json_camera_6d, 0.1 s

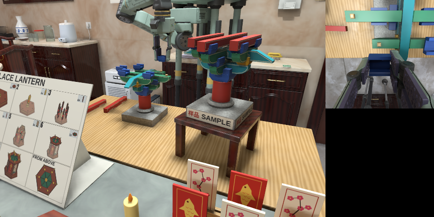R 1 -218 927, 1 92 40, -90 -16 41, 33. Base. Camera 421, -2 -92 -39
{"arm": {"position": [0.001, -0.218, 0.927], "rotation": [-0.439, 0.362, -0.822, -0.898, -0.163, 0.408], "gripper": 0.033}, "base": [0.000, 0.000, 0.000]}

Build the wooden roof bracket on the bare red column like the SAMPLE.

{"arm": {"position": [0.001, -0.198, 0.932], "rotation": [-0.436, 0.358, -0.826, -0.900, -0.159, 0.406], "gripper": 0.024}, "base": [0.000, 0.000, 0.000]}
